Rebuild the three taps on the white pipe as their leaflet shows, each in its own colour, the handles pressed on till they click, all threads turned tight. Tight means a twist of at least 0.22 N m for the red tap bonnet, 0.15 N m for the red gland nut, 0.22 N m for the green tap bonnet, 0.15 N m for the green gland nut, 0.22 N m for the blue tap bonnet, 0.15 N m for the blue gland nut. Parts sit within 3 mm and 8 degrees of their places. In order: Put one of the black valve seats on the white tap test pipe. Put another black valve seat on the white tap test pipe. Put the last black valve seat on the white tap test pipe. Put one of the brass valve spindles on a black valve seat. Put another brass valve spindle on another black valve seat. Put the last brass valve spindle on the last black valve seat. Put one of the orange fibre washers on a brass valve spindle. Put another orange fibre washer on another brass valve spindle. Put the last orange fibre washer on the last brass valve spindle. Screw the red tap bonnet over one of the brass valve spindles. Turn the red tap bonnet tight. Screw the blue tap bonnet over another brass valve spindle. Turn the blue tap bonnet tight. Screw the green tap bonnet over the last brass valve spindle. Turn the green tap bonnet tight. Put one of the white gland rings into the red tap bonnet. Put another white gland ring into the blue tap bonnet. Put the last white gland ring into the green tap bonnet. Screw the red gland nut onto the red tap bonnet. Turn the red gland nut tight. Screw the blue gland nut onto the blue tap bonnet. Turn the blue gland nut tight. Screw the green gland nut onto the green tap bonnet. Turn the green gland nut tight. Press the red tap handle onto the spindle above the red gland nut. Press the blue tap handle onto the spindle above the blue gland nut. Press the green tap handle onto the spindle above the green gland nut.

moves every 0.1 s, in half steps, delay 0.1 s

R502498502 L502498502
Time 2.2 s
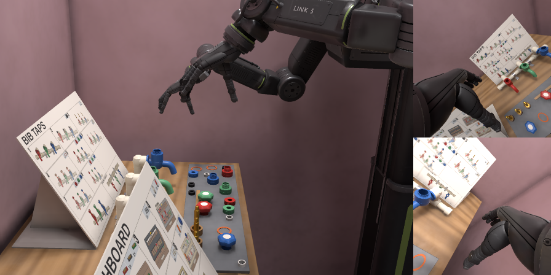C519 R481594588500600500400500506081t513490603i518589604m503590605r489590602l476588586e573573606 L505551465500600500600500494080t513510603i518411604m503410605r489410602l476412586e583512411

R504502501
R514510497496500499500
R533528493489502498500
R559546488481506496500
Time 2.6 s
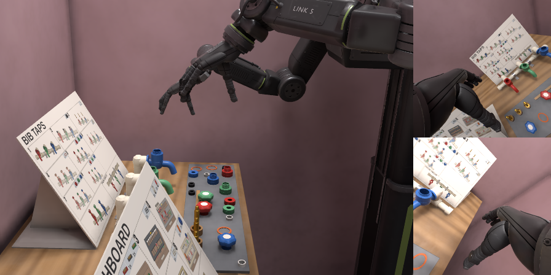C519 R482595587500600499400500506081t513490603i518589604m503590605r489590602l476588586e574574606 L505551465500600500600500494080t513510603i518411604m503410605r489410602l476412586e583512411

R589564484472508493500e591530484
R615576481466512493500e620532478
R639582482462518491500e646526473
R659580489461524489500e666516473 L504498501
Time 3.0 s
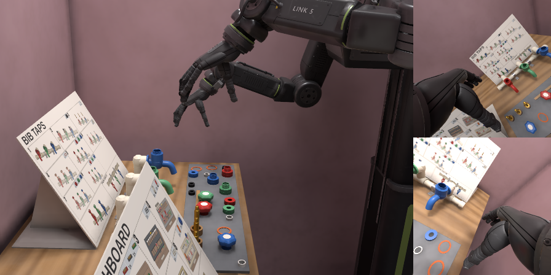C519 R496605584503599484401505510081t513490603i518589604m503590605r489590602l476588586e587578604 L505551465500600500600500494080t513510603i518411604m503410605r489410602l476412586e583512411

R677570495461528487500e682498472
R687558506463532487500e690480470
R693542515465536487500
R690526521471538485500
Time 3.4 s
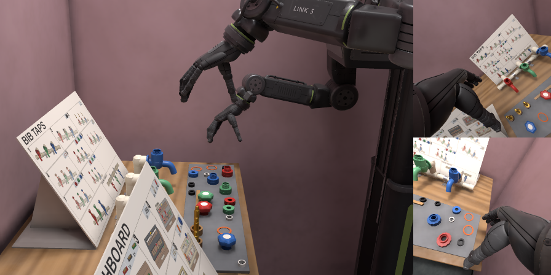C519 R524616583505592462404515524081t513490603i518589604m503590605r489590602l476588586e615579600 L505551465500600500600500494080t513510603i518411604m503410605r489410602l476412586e583512411

R679508528477536486500
R663494531481534487500
R643484531485530489500
R618480528490526490500
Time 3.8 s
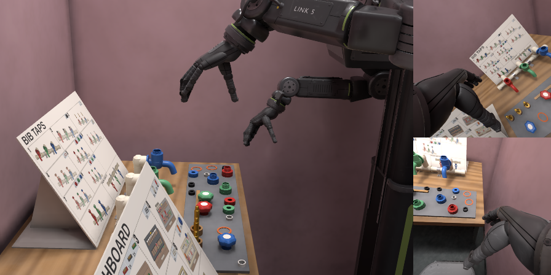C519 R553617586501586449412525540081t513490603i518589604m503590605r489590602l476588586e644568595 L505551465500600500600500494080t513510603i518411604m503410605r489410602l476412586e583513411

R590480523494520491500
R560486517497514495500
R535490509
R515496505
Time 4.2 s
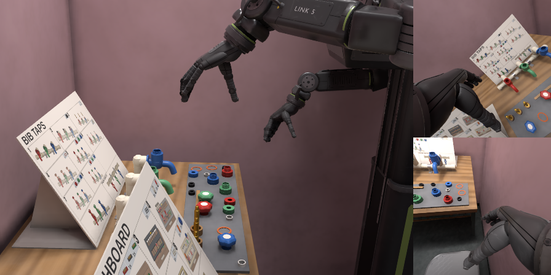C519 R567614590499584446418530549081t513490603i518589604m503590605r489590602l476588586e659556592 L505551465500600500600500494080t513510603i518411604m503410605r489410602l476412586e583513411

hold
R500500502500500498500
R500500502
hold
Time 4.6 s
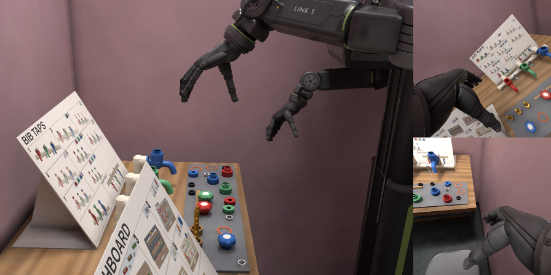C519 R568614590499584446419531549081t513490603i518589604m503590605r489590602l476588586e660554592 L505551465500600500600500494080t513510603i518411604m503410605r489410602l476412586e583513411

R500502502 L502500502
R500510502e501508504 L502508502e500506500
R500522502e501520504 L500522502e500520500
R502538502e500536502 L500538502e500538500
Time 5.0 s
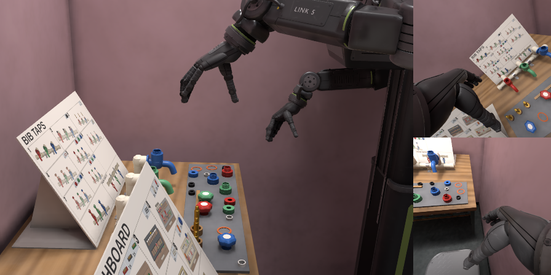C519 R568615590500584446419531549081t513490603i518589604m503590605r489590602l476588586e660555592 L505552465500600500600500494080t513510603i518411604m503410605r489410602l476412586e583513411

R500554502e500548500 L500552502e500550500
R500562502e500554500 L500562502e500554500
R500560502e500554500 L500560502e500556500
R500556502e500554500 L500556502e500554500
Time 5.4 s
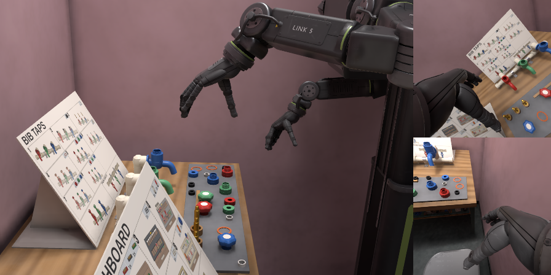C519 R568623590500584446419531549081t513490603i518589604m503590605r489590602l476588586e660562592 L505560465500600500600500494080t513510603i518411604m503410605r489410602l476412586e583520411

R500554502e500554500 L501552504e500554500
R500554502e500554500 L503552504e500554500
R500554502e500554500 L502550502e500552500
R502554502e500554500 L500552502e500554500
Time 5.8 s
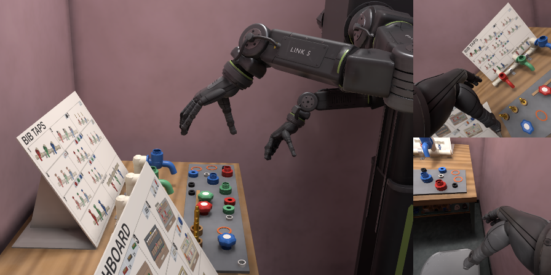C519 R568632590500584446419531549081t513490603i518589604m503590605r489590602l476588586e660570593 L505569465500600500600500494080t513510603i518411604m503410605r489410602l476412586e583529411

R502554502e502554500 L500552502e500554500
R502556502e502554500 L500554502e500556500
R500554502e500554500 L500552502e500554500
R500546502e502552500 L500546502e500552500
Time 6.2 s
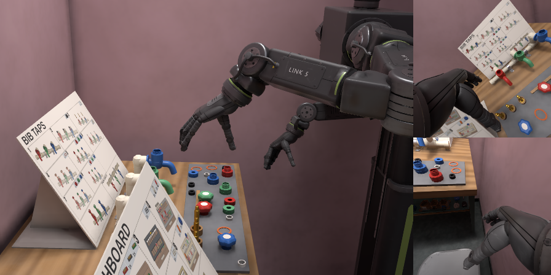C519 R568641590500584446419531549081t513490603i518589604m503590605r489590602l476588586e660579592 L505578465500600500600500494080t513510603i518411604m503410605r489410602l476412586e583537411

R500532502e502544500 L500532502e500544500
Re502526500
hold
hold
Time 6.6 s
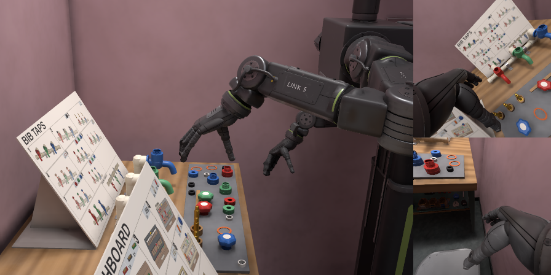C519 R568646590499584446419531549081t513490603i518589604m503590605r489590602l476588586e660587592 L505583465500600500600500494080t513510603i518411604m503410605r489410602l476412586e583545411

hold
B500500504
B500500518
L502500502 B500500535
B500501547
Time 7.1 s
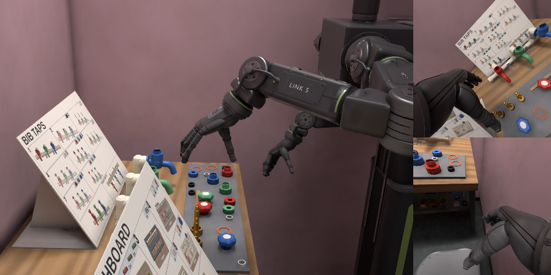C519 R567646589501584446418531548081t513490603i518589604m503590605r489590602l476588586e659587593 L506583463500600500600500496080t513510603i518411604m503410605r489410602l476412586e585545411

B500501548
B500500538
B500500519
hold
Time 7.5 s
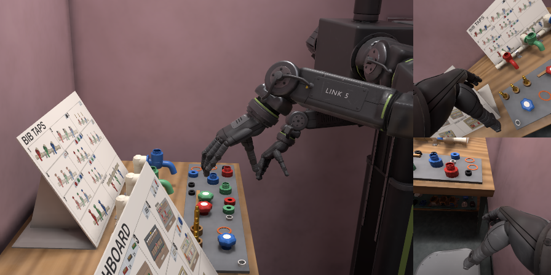C519 R561646582507584447412531537081t513490603i518589604m503590605r489590602l476588586e652587598 L517584449500600500600500509080t513510603i518411604m503410605r489410602l476412586e602545407

hold
hold
hold
hold
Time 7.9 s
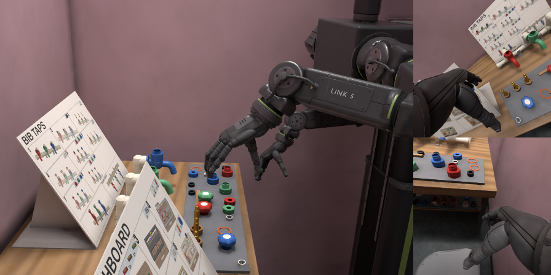C519 R560646582508584447412531536081t513490603i518589604m503590605r489590602l476588586e651587598 L518584448500600500600500510080t513510603i518411604m503410605r489410602l476412586e603545407

hold
Li499500500m500510501r500506501l500501500
Li497500500m500537490r500528499l501515506
Li496500500m501550470r501552479l504541500
Li496500500m502538461r502548457l506553479
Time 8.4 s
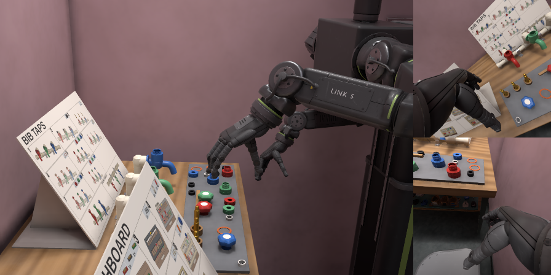C519 R560646582508584447412531536081t513490603i518589604m503590605r489590602l476588586e651587598 L518584448500600500600500510075t513510603i516411604m503435602r490427603l477420589e603545407

Lm502518470r500528459l504538462
Lr500505475l501515465
Lm500502494r501500491l500500483
Lm500500496r500500496l500500494
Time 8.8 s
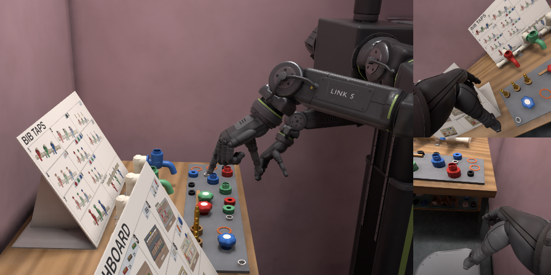C519 R560646582508584447412531536081t513490603i518589604m503590605r489590602l476588586e651587598 L518584448500600500600500510060t513511603i513412604m505463566r491466559l481467554e603545407

L499502506500502500500t500495501i500505501r501500497l501500497
L497506515500508500500t500491500i500510496
L493516528500518500500t500489496i500512492
L489526545500530500500t500487489i500509489
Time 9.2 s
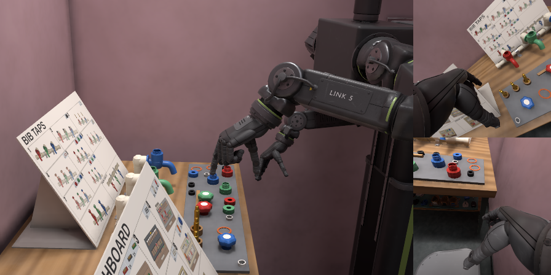C519 R560646582508584447412531536081t513490603i518589604m503590605r489590602l476588586e651587598 L518584449500600500600500507049t513504604i513422605m505463563r492466556l482467550e603546407

L483532560500540500500t500488487i500509488
L482538571500548500500t500489490i500510493
L479538578500550500500t501489495i501511496
L479538580500552502500t500496500i500502499m500500499
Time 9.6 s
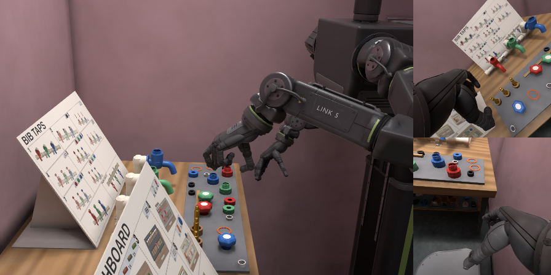C519 R560646582508584447412531536081t513490603i518589604m503590605r489590602l476588586e651587598 L515590458501600500599499485028t513489591i513434592m505463563r492466556l482467550e598557410

L479538580500552502500t500490498i501508498m500500498r500500498l500500499
L479538580500552502500t500498499i500502500m500501500r499500500l501500500
L479536580500552500500t500498499l500500501
L479536580500550500500m500500501r500500501l500500501
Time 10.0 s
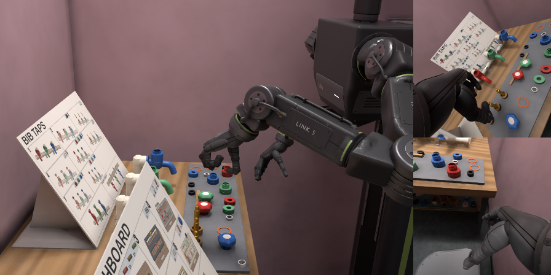C519 R560646582508584447412531536081t513490603i518589604m503590605r489590602l476588586e651587598 L511596471500600500590500457016t513481590i514441591m505464562r492466555l482467550e590568415

L479534580500550500500t501495499i501507498m500500499r500500499l500500499
L479536580500550502500t501500500i500499500m500499500r501500500l500500499e443522534
L479534580500552502500i500498501e442516534
L481536579502552502500r500500501l500500501
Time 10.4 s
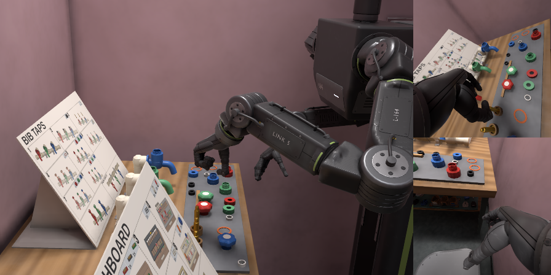C519 R560646582508584447412531536081t513490603i518589604m503590605r489590602l476588586e651587598 L508601482501600499577499436013t514479590i514443590m505464562r492466555l482467549e581575421

L481536579502552500500
L479536580502550500500
L479536578500550500500
L481536577500550502500e439512553
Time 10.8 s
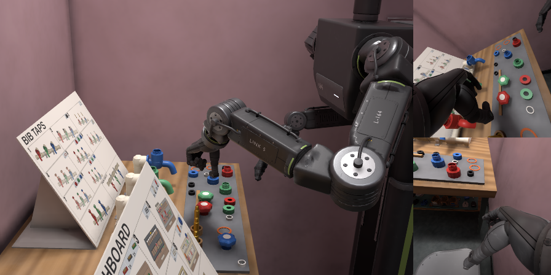C519 R560646582508584447412531536081t513490603i518589604m503590605r489590602l476588586e651587598 L504608497501600500552500415018t514482590i514439592m505463563r492466556l482467550e571578429

L481538577500552502500e437502551
L481538577500552502500e438500557
L481540577500550500500e437500564
L482542575500550500500e438494565
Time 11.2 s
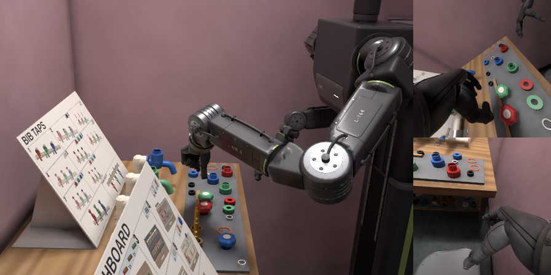C519 R560646582508584447412531536081t513490603i518589604m503590605r489590602l476588586e651587598 L501615509501600500525500403018t514482590i514439592m505463563r492466556l482467550e561580438

L482544573500550502500e440494569
L483544571500550502500e441488571
L485544566500548502500e445486572
L487542556500542502500e455490570
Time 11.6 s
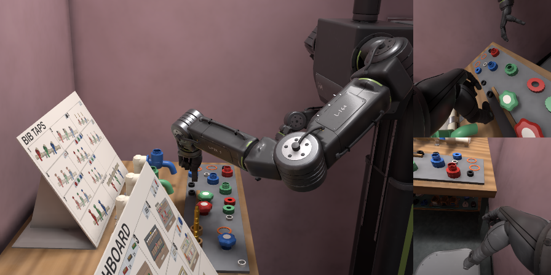C519 R560646582508584447412531536081t513490603i518589604m503590605r489590602l476588586e651587598 L497623521501600500497500400018t514482590i514439592m505463563r492466556l482467550e551579449

L489536545500534502500e465494562
L494528532500526502500e477494547
L496520519500516502500e484494530
hold
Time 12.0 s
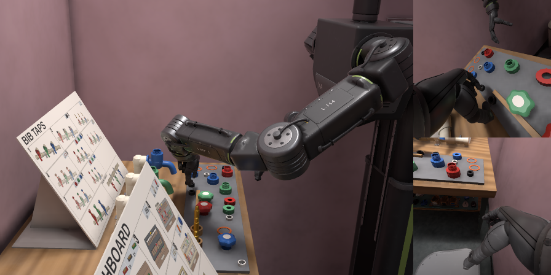C519 R560646582508584447412531536081t513490603i518589604m503590605r489590602l476588586e651587598 L495628528500600500478500403018t514482590i514439592m505463563r492466556l482467550e544577459

L501504504500504500500
hold
hold
hold
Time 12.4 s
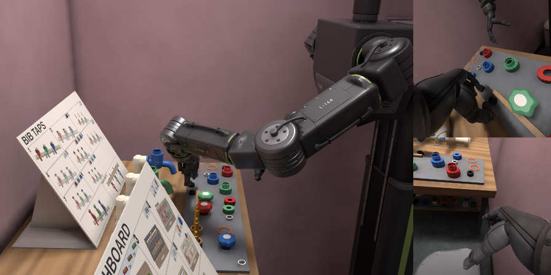C519 R560646582508584447412531536081t513490603i518589604m503590605r489590602l476588586e651587598 L495630529500600500475500403018t514482590i514439592m505463563r492466556l482467550e543577461

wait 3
L504498497
hold
hold
L502498500
hold
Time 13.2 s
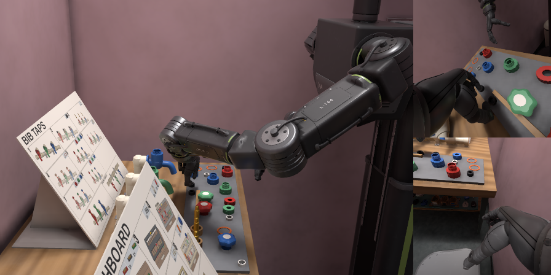C519 R560646582508584447412531536081t513490603i518589604m503590605r489590602l476588586e651587598 L495629529500600500475500403018t514482590i514439592m505463563r492466556l482467550e543577461

hold
L500510502
L502524502
L502538502
L502542502
L502538500
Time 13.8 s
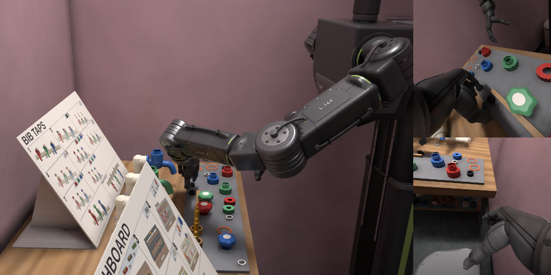C519 R560646582508584447412531536081t513490603i518589604m503590605r489590602l476588586e651587598 L495632529500600500475500403018t514482590i514439592m505463563r492466556l482467550e544578462

L502528500
L502518500
hold
hold
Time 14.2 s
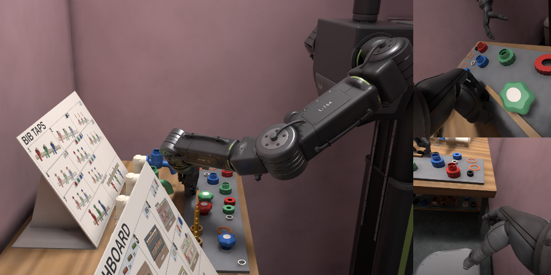C519 R560646582508584447412531536081t513490603i518589604m503590605r489590602l476588586e651587598 L495638529500600500475500403018t514482590i514439592m505463563r492466556l482467550e544580464

Lt500498501i500503500
L502498500t500495500i500505500
Li500505500
Li501505500
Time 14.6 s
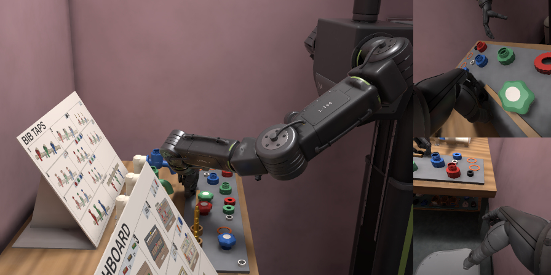C519 R560646582508584447412531536081t513490603i518589604m503590605r489590602l476588586e651587598 L495638529500600500475500403015t514480591i514441592m505463563r492466556l482467550e544580464

Li501505500
Lt500499500i501505500
Lt500498500i500505500
Lt500501500i500501499
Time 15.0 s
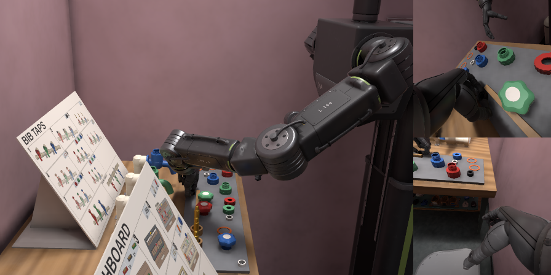C519 R560646582508584447412531536081t513490603i518589604m503590605r489590602l476588586e651587598 L495638529500600500475500403009t514477590i515447592m505463563r492466556l482467550e544580464

Lt500498499i500503498m500501499r500500499l500500499
Lt501495498i501505497m500500497r500500497l501500498
L502496500t501494497
L502484500t501495498i501505498m500500497l501500498
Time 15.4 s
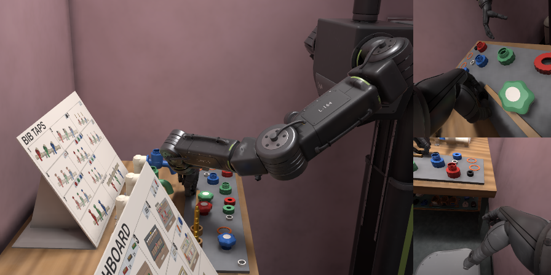C519 R560646582508584447412531536081t513490603i518589604m503590605r489590602l476588586e651587598 L495638529500600500475500403007t514476590i515449591m505463561r492466555l482467550e544580464

L502472500t500494498i501507498m500500497r500500498l501500498
L502464500i501507497r500500498
L502464500m500500497r500500498l500500498
L502474500
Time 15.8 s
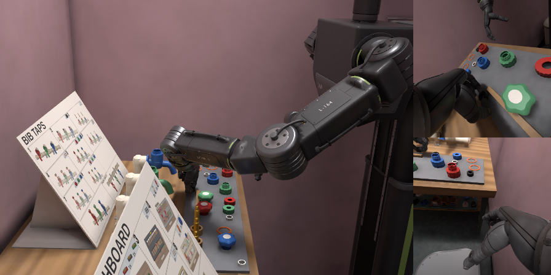C519 R560646582508584447412531536081t513490603i518589604m503590605r489590602l476588586e651587598 L495635529500600500475500403007t514475590i515449592m505463558r492466552l483467547e544579463

Lt501494497m500500498r500500498l500500498
Lm500500498r500500498
hold
Lm500500498r500499498l500499498
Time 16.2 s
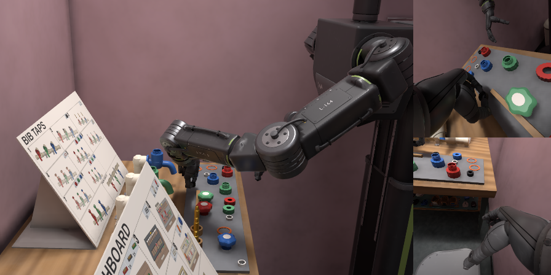C519 R560646582508584447412531536081t513490603i518589604m503590605r489590602l476588586e651587598 L495632529500600500475500403007t514475590i515449592m505463555r492466550l482467545e544578462

hold
L500490498500496500500
L497474495500492500500
L490454480500484500500m500499499r499499499l500499500
L480436459500476500500
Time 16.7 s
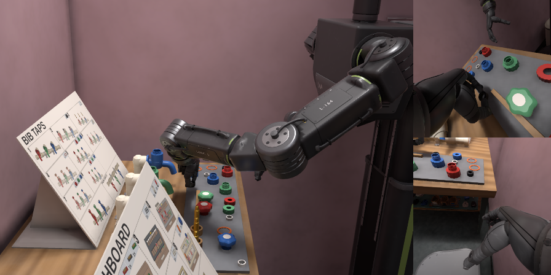C519 R560646582508584447412531536081t513490603i518589604m503590605r489590602l476588586e651587598 L495631529500600500477500403007t514475590i515449592m505463553r492465548l482466543e544578461

L467426437500468500500
L458424421500464500500e506462438
L452428412500462500500e508460439
L449434406500462500500e509460443
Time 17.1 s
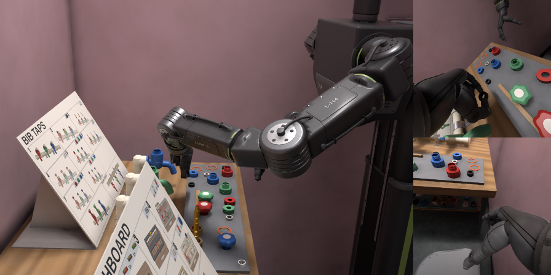C519 R560646582508584447412531536081t513490603i518589604m503590605r489590602l476588586e651587598 L490620521500600500492500400007t514475590i515449592m505462552r491465547l482465543e544574453

L448440402500460500500
L446446401500460500500
L445452397500462500500
L442460395500462500500
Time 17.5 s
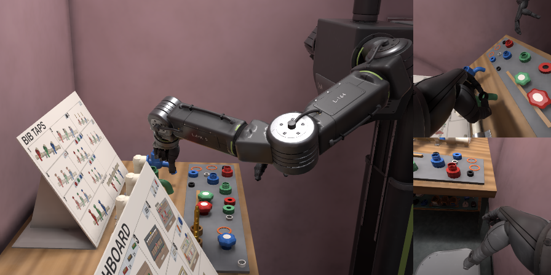C519 R560646582508584447412531536081t513490603i518589604m503590605r489590602l476588586e651587598 L482610505500600500514500401007t514475590i515449592m505462552r491465547l482465543e546568445

L445472399500464500500
L451486408498466500500
L461498426498472502500
L471506447498480502500
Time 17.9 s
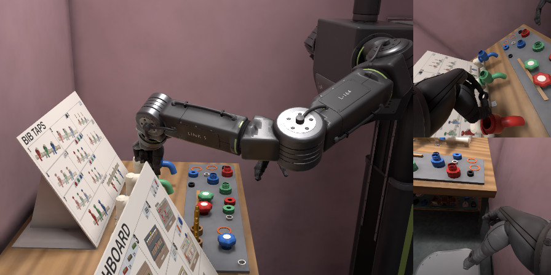C519 R560646582508584447412531536081t513490603i518589604m503590605r489590602l476588586e651587598 L472605488501600500534500406007t514475590i515449592m505462552r491465547l482465543e547564441

L483510467498486502500
hold
hold
hold
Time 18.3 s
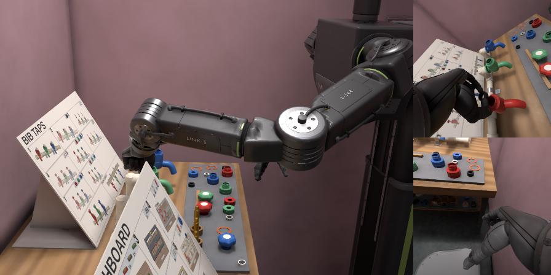C519 R560646582508584447412531536081t513490603i518589604m503590605r489590602l476588586e651587598 L468606481500600500543500410007t514475590i515449592m505462552r491465547l482465543e547564440

L502498500500500500500
hold
hold
L502508502
